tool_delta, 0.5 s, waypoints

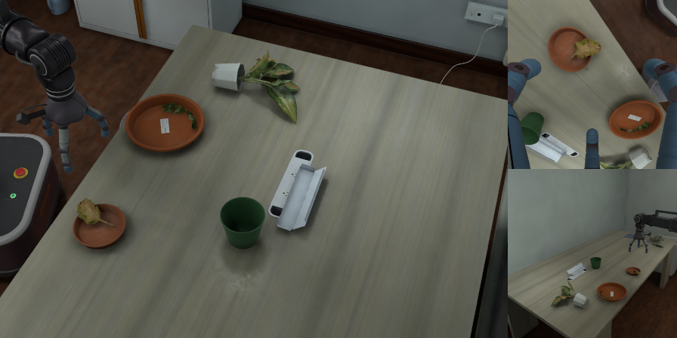R -402 1139 1061, -2 100 -2, 1 2 100, 126, tips 0 -71 147, 62 35 147, -62 35 147. Camera 1389, 0 76 65, 100 0 0

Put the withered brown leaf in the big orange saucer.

R488477494513517477466t500513500i482490500m518490500
